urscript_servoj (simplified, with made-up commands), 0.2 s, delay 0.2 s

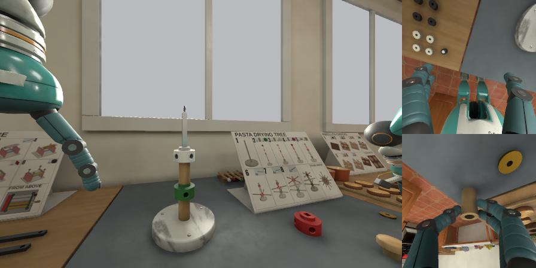R joints 34 114 -71 88 -88 67 -144, 163 -749 52, -35 -35 -87, 71 -70 -1, 26, tips 0 -22 146, 12 21 147, -12 21 147. L joints 101 47 -70 102 -78 93 -13, 418 64 192, 0 0 -100, 0 -100 0, 126, tips 0 75 145, 12 -74 147, -12 -74 147. Torso joints 485. Base. Head -31 0. Camera 186 -46 254, 86 -51 0, -51 -86 0
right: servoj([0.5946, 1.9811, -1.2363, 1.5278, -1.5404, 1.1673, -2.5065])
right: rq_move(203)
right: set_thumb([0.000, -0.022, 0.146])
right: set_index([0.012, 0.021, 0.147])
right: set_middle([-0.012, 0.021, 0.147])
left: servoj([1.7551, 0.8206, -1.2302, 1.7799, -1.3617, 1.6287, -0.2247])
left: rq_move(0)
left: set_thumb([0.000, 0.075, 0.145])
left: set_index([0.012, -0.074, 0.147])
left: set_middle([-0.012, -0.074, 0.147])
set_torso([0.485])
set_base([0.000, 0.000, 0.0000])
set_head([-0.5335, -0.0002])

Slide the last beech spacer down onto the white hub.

right: servoj([0.5909, 1.9762, -1.2391, 1.5253, -1.5422, 1.1597, -2.5047])
right: rq_move(240)
right: set_thumb([0.000, 0.000, 0.135])
right: set_index([0.012, 0.004, 0.140])
right: set_middle([-0.012, 0.003, 0.140])
